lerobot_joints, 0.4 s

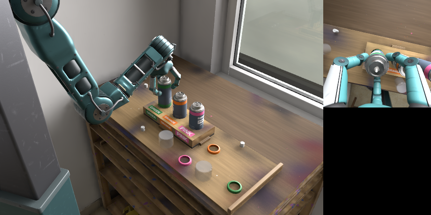R joints 32 11 107 43 -88 112, 490 -153 136, 28 -7 -96, -72 -67 -16, 47, tips 0 -32 152, 27 16 152, -28 16 152. Torso joints 754. Base. Camera -454 -481 769, 76 27 -59, 32 -95 -2
{"j1.pos": 32.0, "j2.pos": 11.2, "j3.pos": 107.5, "j4.pos": 42.8, "j5.pos": -88.5, "j6.pos": 111.6, "grip.pos": 32, "thumb_x.pos": 0.0, "thumb_y.pos": -32.2, "thumb_z.pos": 151.8, "index_x.pos": 27.4, "index_y.pos": 15.8, "index_z.pos": 151.6, "middle_x.pos": -27.9, "middle_y.pos": 16.1, "middle_z.pos": 152.0, "t1.pos": 753.8, "forward.pos": 0.0, "left.pos": 0.0, "turn_left.pos": 0.0}

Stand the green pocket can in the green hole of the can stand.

{"j1.pos": 32.1, "j2.pos": 9.5, "j3.pos": 103.2, "j4.pos": 43.3, "j5.pos": -83.7, "j6.pos": 107.2, "grip.pos": 22, "thumb_x.pos": 0.0, "thumb_y.pos": -17.7, "thumb_z.pos": 146.9, "index_x.pos": 9.6, "index_y.pos": 5.5, "index_z.pos": 144.0, "middle_x.pos": -9.4, "middle_y.pos": 5.7, "middle_z.pos": 143.9, "t1.pos": 753.9, "forward.pos": 0.0, "left.pos": 0.0, "turn_left.pos": 0.0}
